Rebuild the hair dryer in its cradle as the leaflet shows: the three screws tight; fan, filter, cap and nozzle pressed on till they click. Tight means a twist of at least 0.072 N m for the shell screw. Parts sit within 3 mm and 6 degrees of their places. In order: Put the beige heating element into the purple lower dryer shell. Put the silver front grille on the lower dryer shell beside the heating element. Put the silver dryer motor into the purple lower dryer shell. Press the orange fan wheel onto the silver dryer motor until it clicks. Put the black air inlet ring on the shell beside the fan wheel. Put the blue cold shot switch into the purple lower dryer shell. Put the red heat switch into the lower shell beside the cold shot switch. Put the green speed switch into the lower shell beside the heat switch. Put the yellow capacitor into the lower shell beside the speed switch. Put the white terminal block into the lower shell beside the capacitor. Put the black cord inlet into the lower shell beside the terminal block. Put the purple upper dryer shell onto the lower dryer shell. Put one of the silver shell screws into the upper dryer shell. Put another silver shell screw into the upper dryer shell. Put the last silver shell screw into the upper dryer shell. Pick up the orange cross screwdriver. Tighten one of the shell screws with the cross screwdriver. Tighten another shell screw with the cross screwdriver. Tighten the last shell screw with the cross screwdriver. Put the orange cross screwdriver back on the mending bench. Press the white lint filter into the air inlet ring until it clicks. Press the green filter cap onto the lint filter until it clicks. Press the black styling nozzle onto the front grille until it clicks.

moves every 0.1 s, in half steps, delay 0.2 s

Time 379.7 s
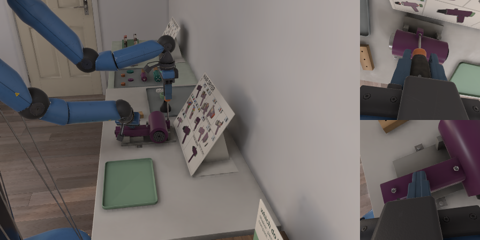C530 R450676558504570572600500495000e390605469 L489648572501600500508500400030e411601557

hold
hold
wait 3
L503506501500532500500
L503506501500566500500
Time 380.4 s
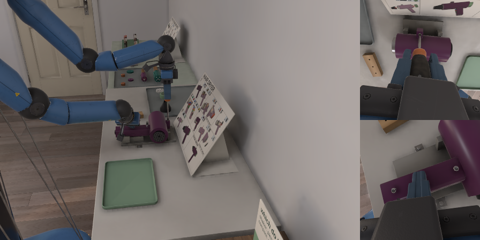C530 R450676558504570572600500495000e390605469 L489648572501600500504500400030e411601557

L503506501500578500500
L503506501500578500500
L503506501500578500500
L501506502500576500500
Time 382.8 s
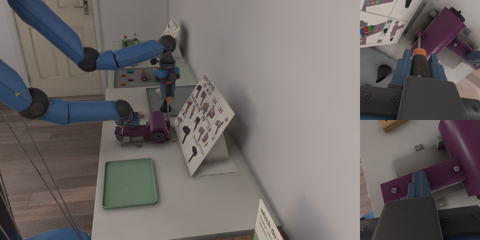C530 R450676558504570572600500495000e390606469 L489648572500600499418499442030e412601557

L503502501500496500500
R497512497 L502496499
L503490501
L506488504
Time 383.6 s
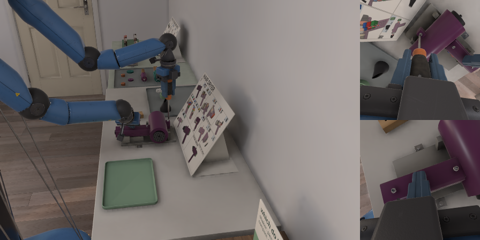C530 R450676558504570571600500495000e390606469 L490646572500600499423499436030e413600557

hold
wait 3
R490506474496502500500 L499484492499496496500
R486500446493504498500 L497470475497490493500
R481490422490508497500 L493474443497476486500
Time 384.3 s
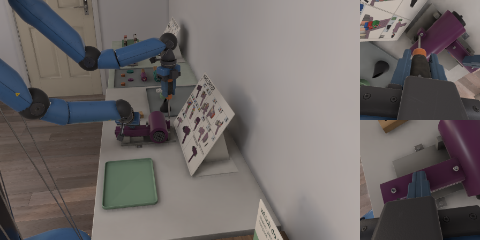C530 R450676556505570571600499494000e388607467 L490645572501600499425500434030e412600557

R479480405489510498500 L487486411497464480500
R476476393489512498500 L483492395494460479500
R477476391488512496500 L483492393491458482500
R478478393487514499500 L484494397489456487500
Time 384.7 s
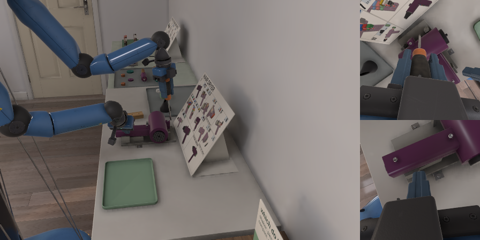C530 R446672537511576565599497487000e374616454 L488641555515599498443507418030e403607550

R478480393487514499500 L483496399488456492500
R478482393485514501500 L483496399485458495500
R479482390485516501500 L481496396484458498500
R479480388485518501500 L481494396485458501500
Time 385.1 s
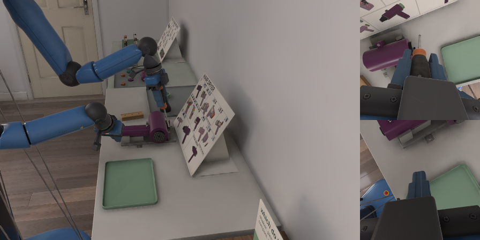C530 R441668513518581555597494477000e360620443 L484640532524597496473503404030e396611542

R476482387485518501500 L479492395485458501500
R477484389484518504500 L479494395484458502500
R477484389484518504500 L480496396482458505500
R477484389484520504500 L480494398483458506500
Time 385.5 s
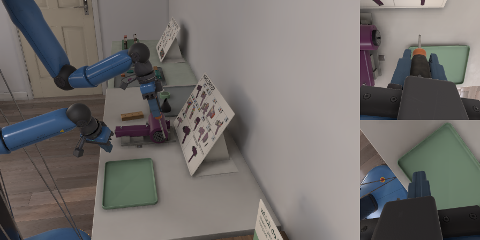C530 R436664489524587544593492465000e347620437 L480639509525597493505492401030e394611534

R477484389482520505500 L480494396486458508500
R477484389482518505500 L480494396486460509500
R474484388484520504500 L480494396488458509500
R473484386484520504500 L480492396491458510500
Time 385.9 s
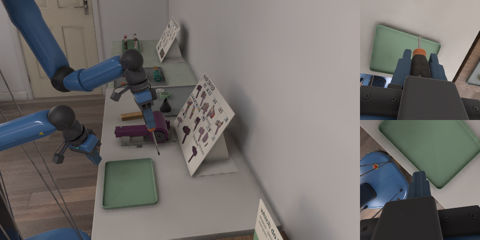C530 R432660465526592530588490454000e338619436 L476638486522597490537482409030e396609526

R473484386483520506500 L478492397492458512500
R473486386483522506500 L477494400495456515500
R474486388485522506500 L477496402501456519500
R474486388485522506500 L477494406503460520500
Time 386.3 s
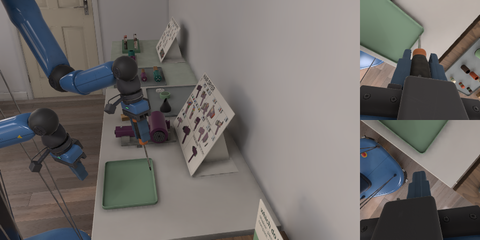C530 R426657440527595515580487442000e333618440 L471636463517598492566483427030e400602513

R475488385484524508500 L477494412505462519500
R473488386485526510500 L482494432506470517500
R472490387487528511500 L489494455504480511500
R472492393489528511500 L495496481
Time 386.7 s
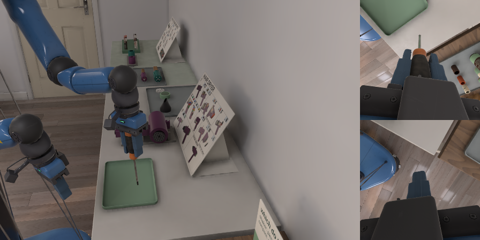C530 R421654415523597501570484430000e337619444 L467636444503600500585497448030e407589499

R475492402489526511500
R480494424490520508500 L499498503498500501500
R484496448491514505500
R492496473495508504500 L500500500
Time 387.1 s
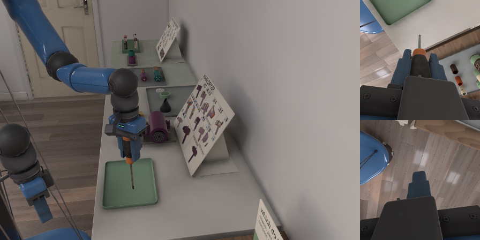C530 R416653395516598491557484419000e344620443 L466635442501600500587499451030e408586497

R496498491
hold
hold
B500500501
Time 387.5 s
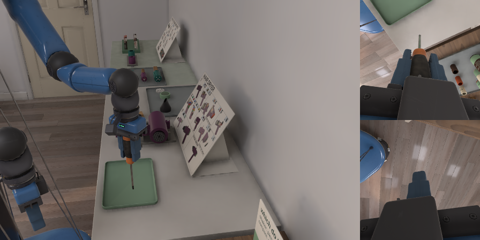C530 R415652391514598489555483418000e346620442 L466635442501600500587499451030e408586497

B500502507
B501507518
B501511531
B501515543
B501519554
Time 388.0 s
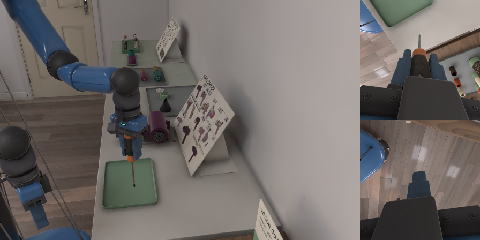C530 R419652395514598490558483420000e349620446 L468635448501600500589499455030e408586503

B501522563
R500498504 L498498505500500500500 B501524569
B501526573
B501526574
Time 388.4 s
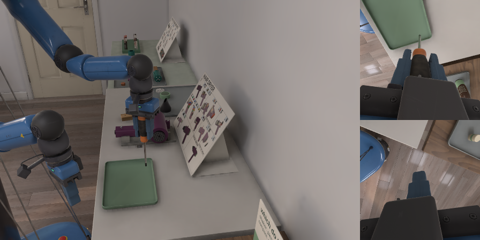C530 R435652421515598492571483431000e358620458 L475636481501600500596499471030e405586526

B501525572
B501524569
L499498498 B501522564
B501519556
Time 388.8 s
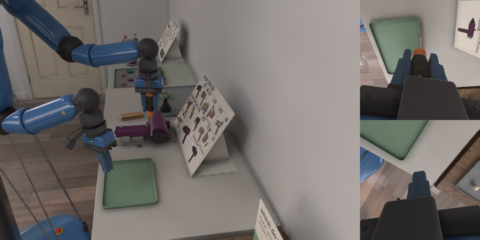C530 R449652457517598495584483449000e365620476 L474635524501600500600499493030e397586552

B501516546
B500512534
B500507522
hold
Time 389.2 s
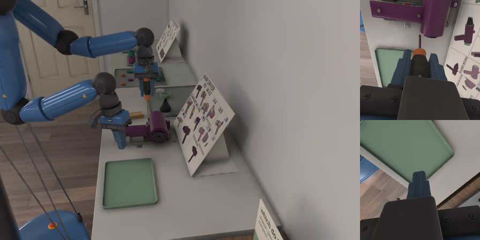C530 R454652484517598498591483463000e368620488 L468635555501600500600499509030e388586568

hold
hold
hold
hold
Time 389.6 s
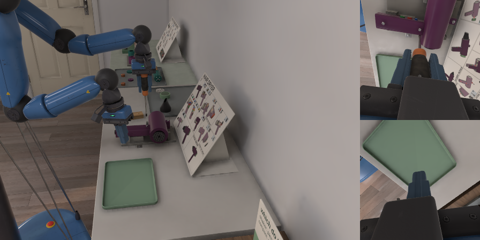C530 R454652488518598499592483465000e368620489 L466635559501600501599499511030e387586569

hold
L497502503500482500500
L498506501500462500500
L498510501500442500500
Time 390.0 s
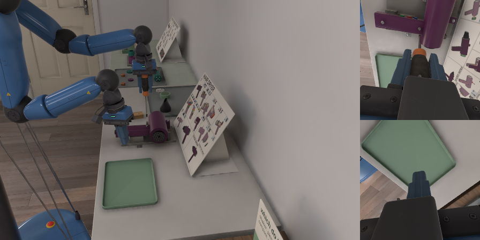C530 R454652488518598499592483465000e368620489 L466635559501600501599499513030e387586569

L499514503500428500500
L499516503500418500500
L498516505500416500500
L496516506500420500500
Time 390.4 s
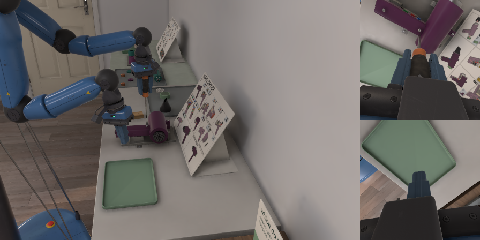C530 R454652487518598499592483465000e368620489 L466638559500600501582499557030e387586570

L497516503500430500500
L498520501500454500500
L500522500500478500500
L500516500500490500500
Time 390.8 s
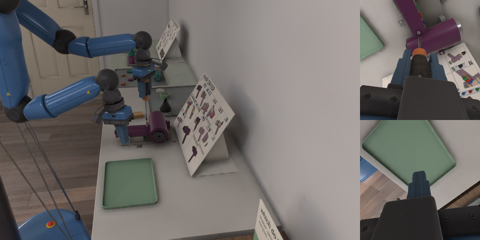C530 R454652488518598499592483465000e368620489 L465642560500600501539499592030e386587570

hold
hold
hold
L499498498498502501500
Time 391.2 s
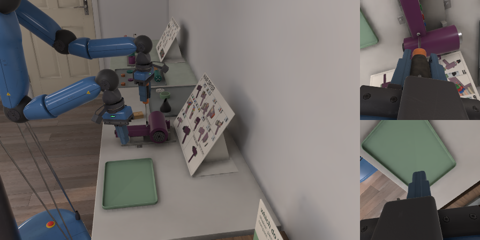C530 R454652488518598499592483465000e368620489 L466645560500600501533499594030e386587570

L500500496
hold
hold
L499498498
hold
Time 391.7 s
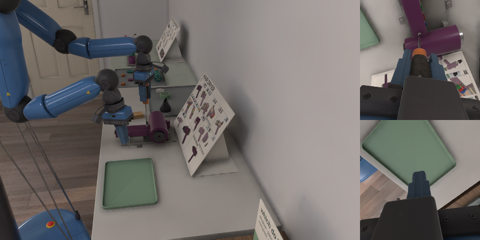C530 R454652488518598499592483465000e368620489 L466645559499600500534500594030e387586570

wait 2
L500502500
L500504500
L500506500
L500508500500508500500
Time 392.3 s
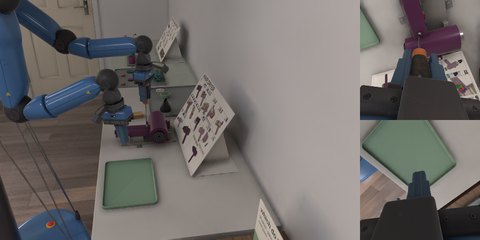C530 R454652488518598499592483465000e368620489 L466646559499600500534500594030e387586570

L500506500500550500500
L500502500500592500500
L498500501502610499500
L498500501502616499500
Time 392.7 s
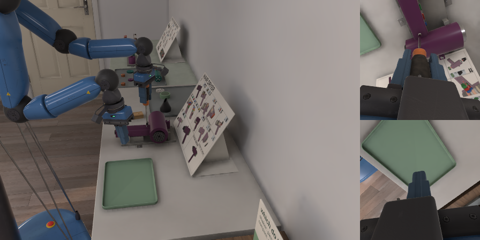C530 R454652488518598499592483465000e368620489 L466647559499600500557500582030e387586570

L501500502500616500500
L501500502500616500500
L500500500502616499500
L500500500502614499500
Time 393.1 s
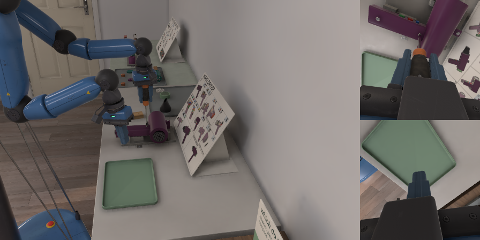C530 R454652488518598499592483465000e368620489 L466647559500600500600500509030e386587570

L500500500500614500500
L500500500500616500500
L500502500502616499500
L500502500502616499500
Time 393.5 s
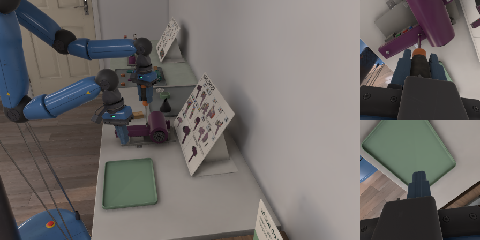C530 R454652488518598499592483465000e368620489 L466647559501600500571499429030e386587570

L500502500499616498500
L500502500499614498500
L500502500500616500500
L500502500500616500500
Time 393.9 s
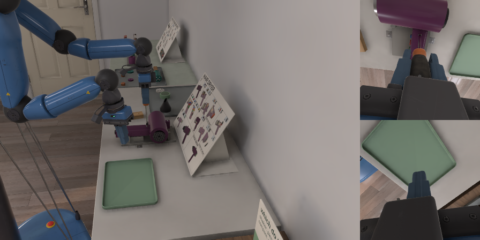C530 R454652488518598499592483465000e368620489 L466647559501600499490499400030e386587570

L499502498500616500500
L499502498499614498500
L497502499499616498500
L498502501499616498500
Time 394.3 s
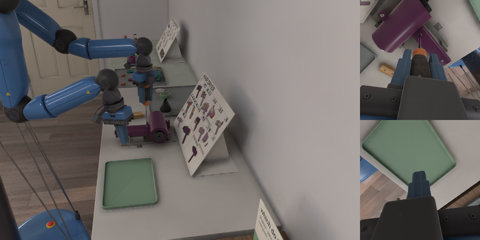C530 R454652488518598499592483465000e368620489 L466647559500600499417499444030e387586570

L500502500500616500500
L500502500500616500500
L498502501500616500500
L498502501500614500500
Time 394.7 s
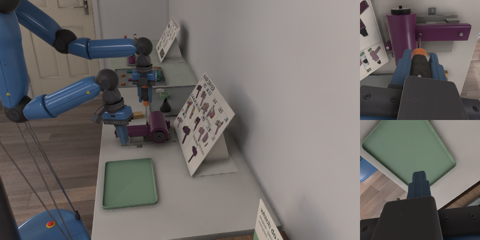C530 R454652488518598499592483465000e368620489 L466647559499600499404500529030e387586570

L498502501500614500500
L498502501500608500500
L498502501498568501500
hold
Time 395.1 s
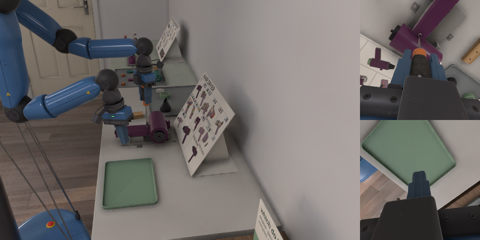C530 R454652488518598499592483465000e368620489 L466647559499600500460499592030e387586570

L500502500500504500500
hold
hold
hold
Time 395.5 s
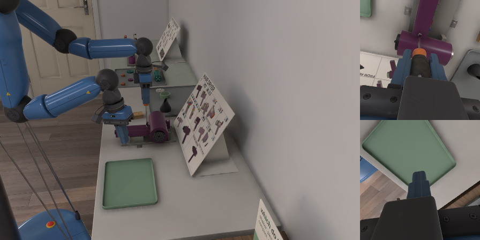C530 R454652488518598499592483465000e368620489 L466647559499600500480500598030e387586570

hold
L498502501
hold
hold
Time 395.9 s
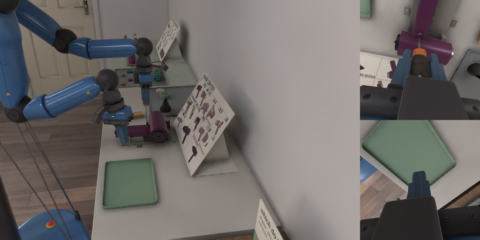C530 R454652488518598499592483465000e368620489 L466647559499600500480500598030e387586570

hold
hold
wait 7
L500494500501494502500
L500488500501482502500
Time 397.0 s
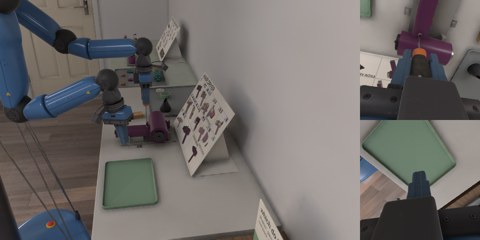C530 R454652488518598499592483465000e368620489 L466647559500600500479500598030e387586570

L500488500499444503500
L500494500500406500500
L500496500500388500500
L500498500500386500500
